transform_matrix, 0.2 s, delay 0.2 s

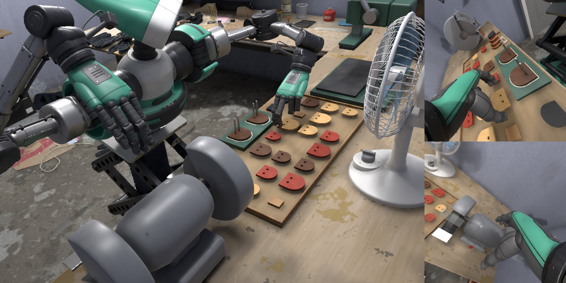R 421 -347 290, -1 0 -100, 100 0 -1, 96, tips 15 -12 123, 21 106 124, 4 106 125, -13 107 122, -28 104 102. L 457 184 53, 0 -2 -100, 0 100 -2, 77, tips 15 -1 125, 24 -92 125, 7 -92 125, -10 -40 66, -22 -39 60. Base. Camera 919 -663 637, -56 61 -57, 78 62 -11
right matrix: -0.001 1.000 -0.006 0.421 1.000 0.001 -0.001 -0.347 -0.001 -0.006 -1.000 0.290; gripper: 0.096; thumb: 0.015 -0.012 0.123; index: 0.021 0.106 0.124; middle: 0.004 0.106 0.125; ring: -0.013 0.107 0.122; little: -0.028 0.104 0.102
left matrix: -1.000 -0.005 -0.004 0.457 -0.005 1.000 -0.020 0.184 0.005 -0.020 -1.000 0.053; gripper: 0.077; thumb: 0.015 -0.001 0.125; index: 0.024 -0.092 0.125; middle: 0.007 -0.092 0.125; ring: -0.010 -0.040 0.066; little: -0.022 -0.039 0.060
base: 0.000 0.000 0.000

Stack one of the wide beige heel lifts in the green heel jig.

right matrix: -0.001 1.000 -0.007 0.421 1.000 0.001 -0.001 -0.347 -0.001 -0.007 -1.000 0.290
left matrix: -1.000 -0.005 -0.004 0.458 -0.005 1.000 -0.019 0.183 0.004 -0.019 -1.000 0.032; gripper: 0.066; thumb: 0.015 -0.006 0.125; index: 0.024 -0.085 0.125; middle: 0.007 -0.085 0.125; little: -0.021 -0.039 0.060
